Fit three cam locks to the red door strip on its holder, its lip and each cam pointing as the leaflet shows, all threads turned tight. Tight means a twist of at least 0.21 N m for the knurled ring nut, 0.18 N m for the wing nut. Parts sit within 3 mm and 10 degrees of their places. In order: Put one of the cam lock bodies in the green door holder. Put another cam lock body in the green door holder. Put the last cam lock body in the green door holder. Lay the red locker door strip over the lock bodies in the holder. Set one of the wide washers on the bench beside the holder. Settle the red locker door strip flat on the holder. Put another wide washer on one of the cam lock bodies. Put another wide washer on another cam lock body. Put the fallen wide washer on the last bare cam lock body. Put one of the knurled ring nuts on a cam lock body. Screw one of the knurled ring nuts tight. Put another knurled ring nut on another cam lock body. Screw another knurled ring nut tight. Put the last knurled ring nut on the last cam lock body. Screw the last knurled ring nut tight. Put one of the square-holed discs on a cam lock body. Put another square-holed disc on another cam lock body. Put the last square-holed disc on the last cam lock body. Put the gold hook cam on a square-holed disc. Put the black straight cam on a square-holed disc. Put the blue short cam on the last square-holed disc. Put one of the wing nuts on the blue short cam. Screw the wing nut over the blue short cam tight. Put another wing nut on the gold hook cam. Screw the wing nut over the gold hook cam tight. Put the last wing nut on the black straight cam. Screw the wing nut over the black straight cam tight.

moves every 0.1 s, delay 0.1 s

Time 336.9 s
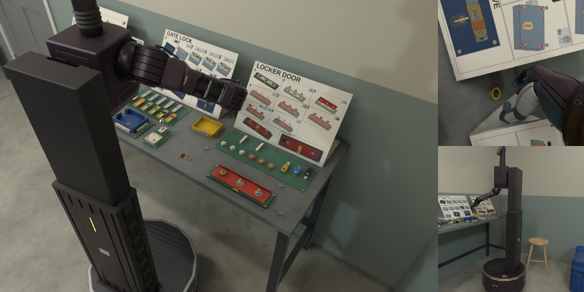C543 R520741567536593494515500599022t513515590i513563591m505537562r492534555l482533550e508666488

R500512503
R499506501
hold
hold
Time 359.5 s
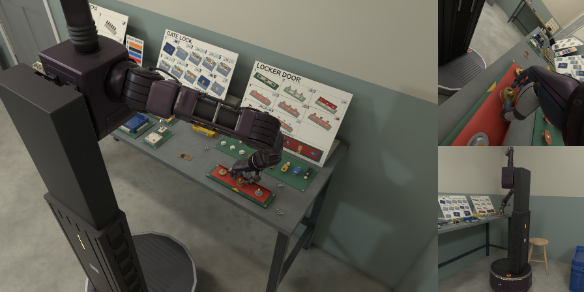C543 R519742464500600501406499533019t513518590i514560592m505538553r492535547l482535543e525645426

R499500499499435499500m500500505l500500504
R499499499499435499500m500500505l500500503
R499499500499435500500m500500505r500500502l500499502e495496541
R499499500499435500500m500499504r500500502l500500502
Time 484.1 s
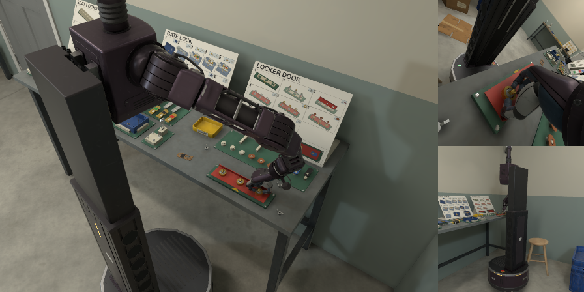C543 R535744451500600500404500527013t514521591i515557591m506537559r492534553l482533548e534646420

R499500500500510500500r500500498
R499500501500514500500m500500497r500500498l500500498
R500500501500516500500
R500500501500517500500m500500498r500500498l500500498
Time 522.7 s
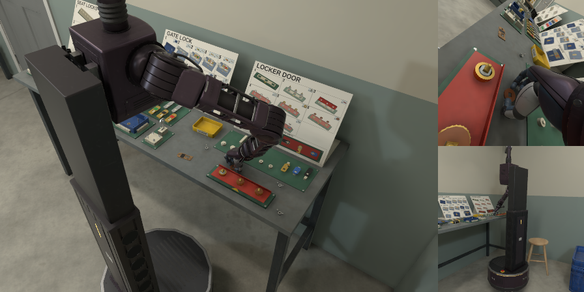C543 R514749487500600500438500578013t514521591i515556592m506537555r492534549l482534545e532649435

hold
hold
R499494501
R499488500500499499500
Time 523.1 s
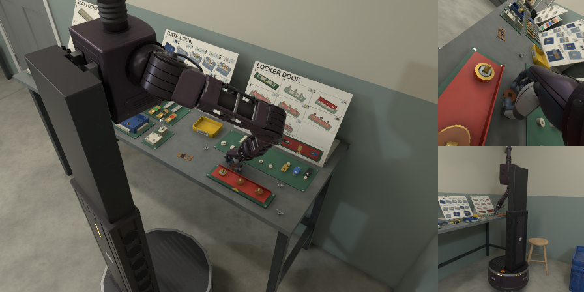C543 R514748487500600500438500578012t514521591i515556592m506537555r492534549l482534545e532649435

R500480500500496499500
R499475500500491500500
R497474499500480500500
R495478496500470500500
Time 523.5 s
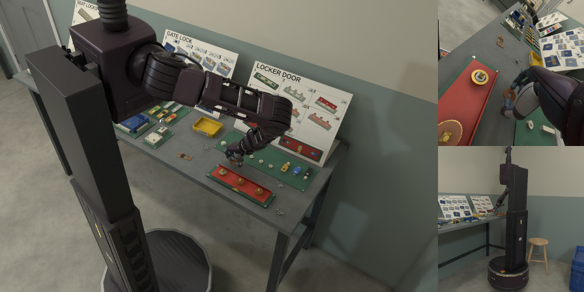C543 R513739486500600500428500569012t514521591i515555592m506537555r492534549l482534545e537640436

R493483493499464500500
R491487491499461501500e500495511
R490491490499461501500e497502508
R489495488500461500500e496506507
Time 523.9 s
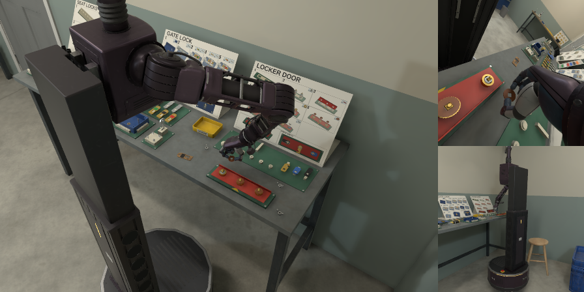C543 R511734483500600500403500525012t514521591i515555592m506537555r492534549l482534545e537637441

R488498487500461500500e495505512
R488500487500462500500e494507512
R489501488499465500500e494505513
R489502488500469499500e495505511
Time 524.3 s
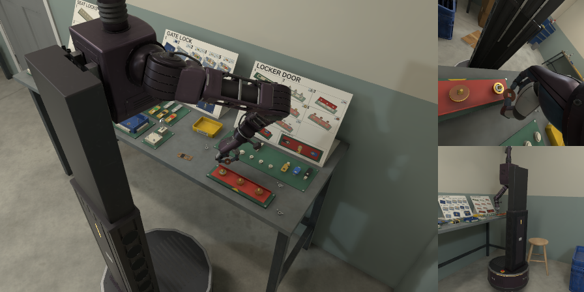C543 R506733478500600501404500473012t514521591i515555592m506537555r492534549l482534545e535639445

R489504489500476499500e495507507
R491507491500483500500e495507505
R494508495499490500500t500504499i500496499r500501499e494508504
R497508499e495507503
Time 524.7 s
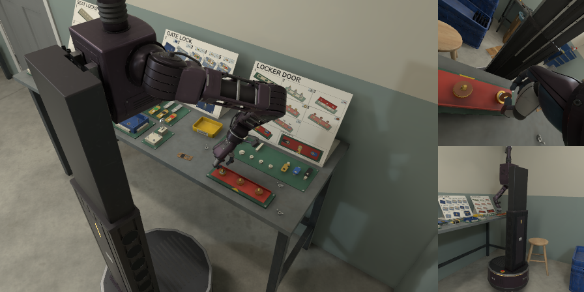C543 R503736474500600501414500449008t514523590i515551590m506537555r492535549l482534545e533642448

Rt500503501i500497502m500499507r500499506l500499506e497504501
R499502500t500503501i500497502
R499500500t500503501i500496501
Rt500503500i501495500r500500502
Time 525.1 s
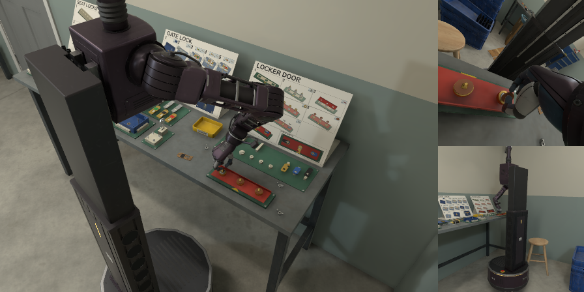C543 R503737474500600500414500449002t515527591i515548592m506536561r492534555l482533550e533643448

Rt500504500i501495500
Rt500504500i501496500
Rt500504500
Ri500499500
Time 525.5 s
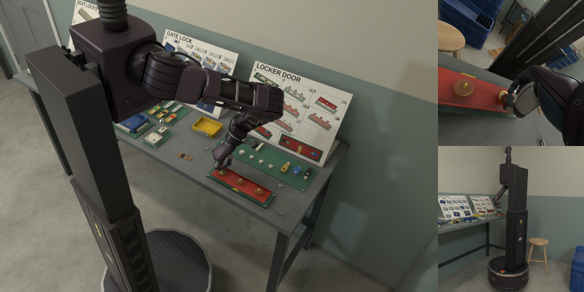C543 R503737474500600500414500449000t515531591i516543592m506536562r492534555l482533550e533643448

Rt500497505i498507507
Rt499483512i496523513
Rt500466513i497536512
Rt497465507i498537503
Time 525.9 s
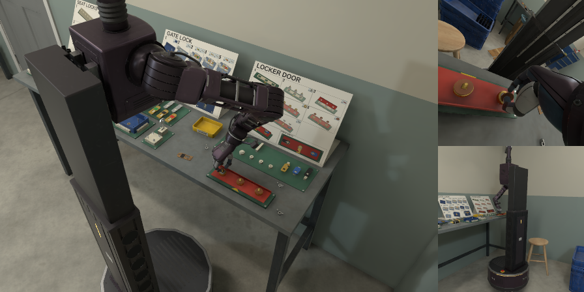C543 R503737474500600500414500449023t514516603i513566606m506536562r492534555l482533550e533643448

Rt500477501i500523498
Rt499488498
hold
Rt499496499
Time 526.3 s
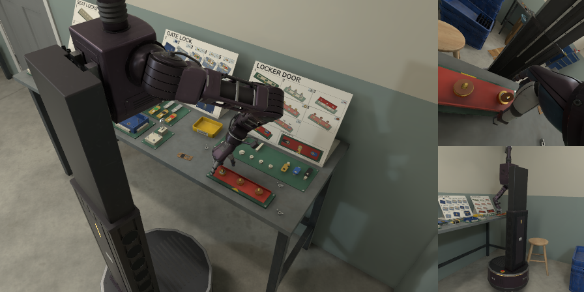C543 R503737474500600500414500449059t513490603i513589604m506536562r492534555l482533550e533643448

hold
Rt500499500
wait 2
R499497500t500505501i500493501
R499495501t500512501i500484501
R500493501498505502500t500512501i500485501
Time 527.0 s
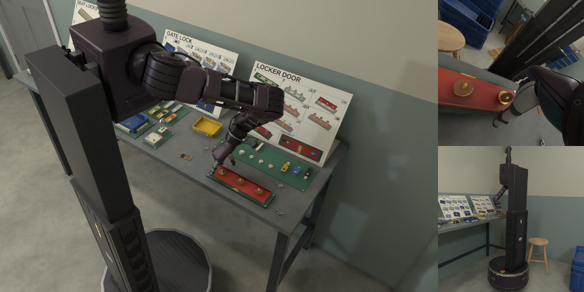C543 R503736474500600500414500449051t513495604i513581605m506536562r492534555l482533550e533642448

R500493502495511503500t500513500i500487500
R501494502490519505500t500512500i500494500
R501496503487525507500t500511500i500495500
R502497505484528507500t500505500i500496500
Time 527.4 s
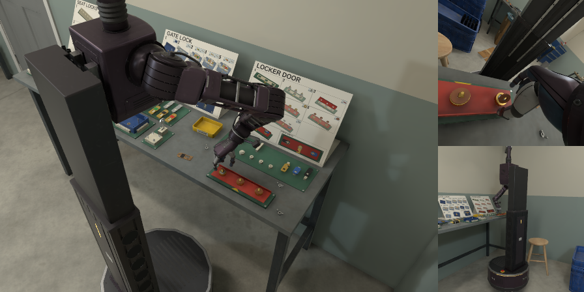C543 R504734475492599489405489470030t513510605i513569605m506536562r492534555l482533550e533644447

R502499505483529506500t500503500
R502499506482528504500t501500500
R502500505481528502500t501506499i501493499m500500499r500500498l501500498
R502500505480527501500t500501500i500498500m500501500r500501500l501500500
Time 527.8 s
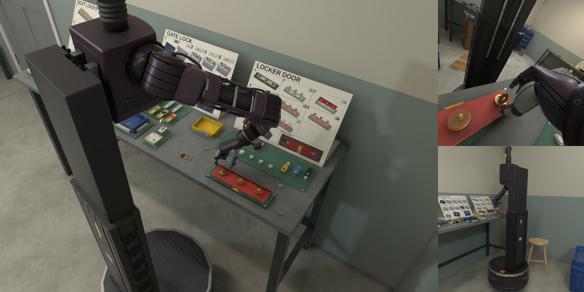C543 R504733476478593471403481513024t513513604i513564605m506536562r492534555l482533550e530648447

R502501505479527500500t500506499i501494499m500500499r500500499l500500499
R502501506480524499500t499499500i499503500m500500501r500500501l500500501
R502501505481521498500
R501500504484517498500i499504501
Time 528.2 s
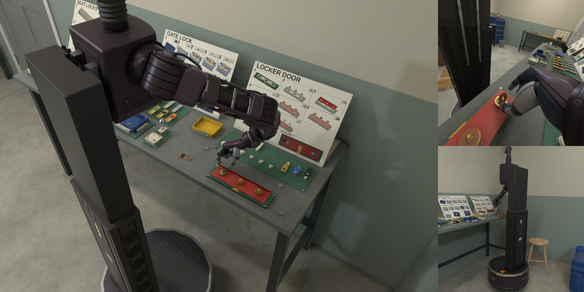C543 R505733478465583456413490549022t513515604i513563605m506536562r492534555l482533550e528651448

R501500503487513498500
R501500502491508498500
R500500502494505499500
hold
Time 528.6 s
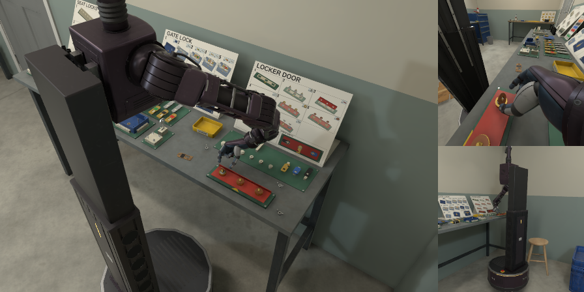C543 R506733479460576449421500562024t512514604i512565605m506536562r492534555l482533550e527651449

hold
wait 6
R499500499500501500500t501504500i501496499l500500499
R498501499t500507500i501492499m500500498r500500498l500500498
R498503498500502500500t500501500i500499500m499500500r500500501l500499500
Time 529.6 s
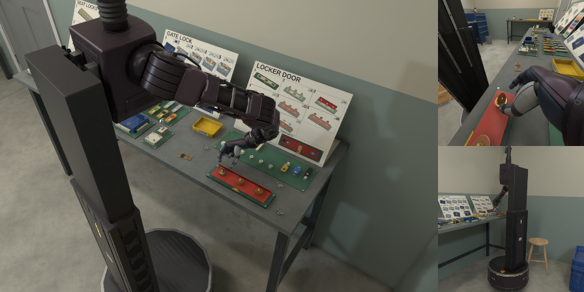C543 R506734478460576450422500562021t513516604i513563605m506536562r492534555l482533550e527651449

R498505497501503500500r500500501
R497507495501504500500m500500501l500500501
R496507495
R496506496500502501500
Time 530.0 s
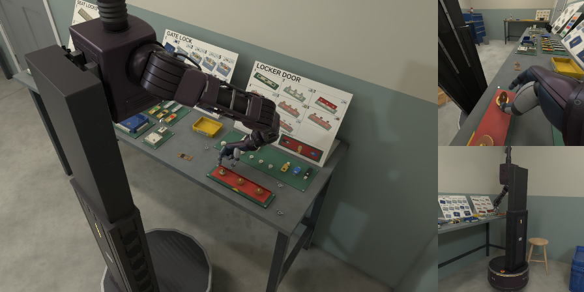C543 R505736477458577452424499565021t512516604i513563605m505536562r492534556l482533550e527653447

R497505498
R497503499500500500500
R498501499
R498500499
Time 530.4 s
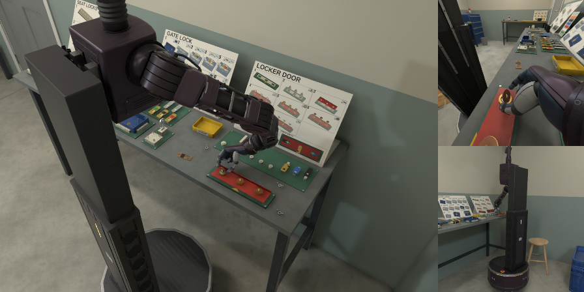C543 R504738476457576452425498566021t512516604i513563605m505536562r492534556l482533550e526654447

hold
hold
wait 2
Rt500505500i500495500
hold
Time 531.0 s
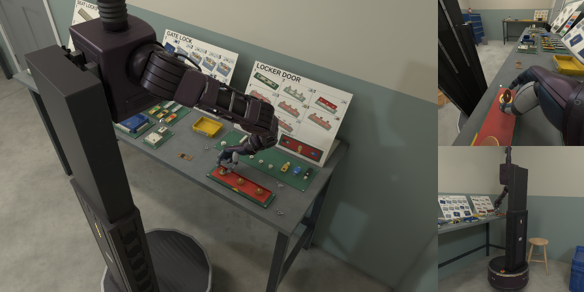C543 R504738476457577452425499566020t513517604i512562605m505536562r492534556l482533550e526654447

Ri500495500
Rt500503500i500495500
Rt500503500i500495500
Rt500499500i500498500
Rt500504499i501495498m500500499r500500499l500500499
